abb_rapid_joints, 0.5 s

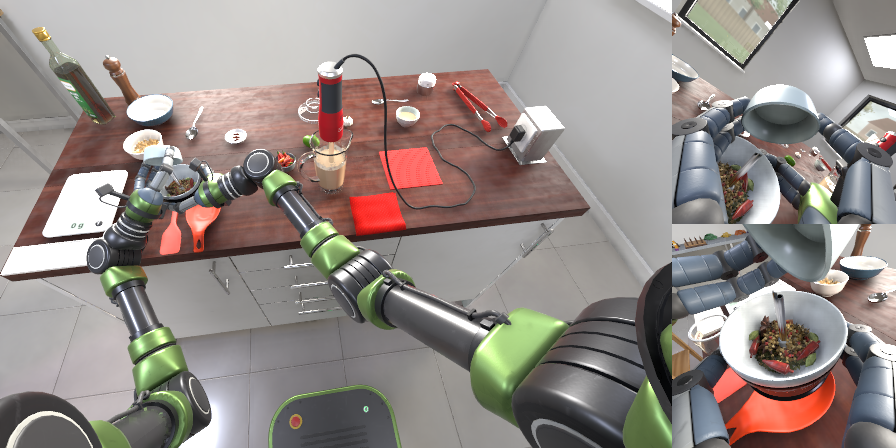R joints -29 38 60 71 -75 27, 657 294 106, 48 80 -35, 86 -51 0, 99, tips 0 -58 145, 12 58 147, -12 58 147. L joints 26 9 93 122 -74 26, 664 302 203, 94 -26 22, -34 -72 60, 65, tips 0 39 145, 12 -42 146, -12 -44 147. Torso joints 633. Base. Head -9 56. Camera 105 -8 696, 55 -8 -83, -15 -99 0
T_ROB_R: MoveAbsJ [-29.4,38.2,60.2,71.1,-75.1,26.9], vmax, fine, tool0;
T_ROB_R: g_MoveTo 98.9;
T_ROB_R: Set_thumb [0.0,-58.1,145.1];
T_ROB_R: Set_index [11.5,58.0,146.5];
T_ROB_R: Set_middle [-11.5,57.7,146.6];
T_ROB_L: MoveAbsJ [25.6,8.9,92.8,122.4,-74.3,26.2], vmax, fine, tool0;
T_ROB_L: g_MoveTo 65.2;
T_ROB_L: Set_thumb [0.0,39.2,144.7];
T_ROB_L: Set_index [11.5,-41.8,146.5];
T_ROB_L: Set_middle [-11.5,-44.2,146.6];
Set_torso [632.9];
Set_base [0.0,0.0,0.0];
Set_head [-8.5,56.1];

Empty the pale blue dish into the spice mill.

T_ROB_R: MoveAbsJ [-29.4,38.2,60.4,71.1,-75.1,26.9], vmax, fine, tool0;
T_ROB_R: g_MoveTo 84.2;
T_ROB_R: Set_thumb [0.0,-29.6,144.4];
T_ROB_R: Set_index [11.5,32.5,147.2];
T_ROB_R: Set_middle [-11.5,35.6,147.5];
T_ROB_L: MoveAbsJ [25.5,8.9,92.8,122.4,-74.3,26.1], vmax, fine, tool0;
T_ROB_L: g_MoveTo 50.7;
T_ROB_L: Set_thumb [0.0,12.9,138.0];
T_ROB_L: Set_index [11.5,-18.8,142.5];
T_ROB_L: Set_middle [-11.5,-20.2,143.5];
Set_base [0.0,-0.2,0.0];
